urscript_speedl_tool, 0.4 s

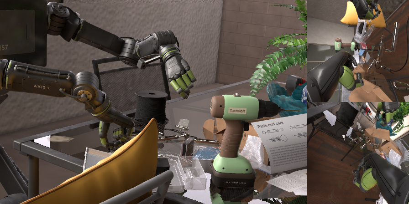R -75 477 1360, 4 100 3, 78 -5 63, 0, tips 18 36 106, 19 54 108, 7 45 63, -10 42 56, -22 42 51. L 133 362 1544, 59 80 -14, 16 6 99, 13, tips 17 -27 106, 17 -67 107, 7 -43 74, -10 -40 66, -21 -40 59. Camera 481, 2 24 97, 100 -7 0

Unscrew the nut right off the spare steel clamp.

speedl(in_tool([-0.001, 0.006, 0.004, 0.00, 0.05, -1.32]), a=5) # right
rq_move(255) # right
set_thumb([0.000, 0.000, 0.000]) # right
set_index([0.000, 0.000, 0.000]) # right
set_middle([0.000, 0.000, 0.000]) # right
set_ring([0.000, 0.000, 0.000]) # right
set_little([0.000, 0.000, 0.000]) # right
speedl(in_tool([0.000, 0.000, 0.000, 0.00, 0.00, 0.00]), a=5) # left
rq_move(219) # left
set_thumb([0.000, 0.000, 0.000]) # left
set_index([0.000, 0.000, 0.000]) # left
set_middle([0.000, 0.000, 0.000]) # left
set_ring([0.000, 0.000, 0.000]) # left
set_little([0.000, 0.000, 0.000]) # left
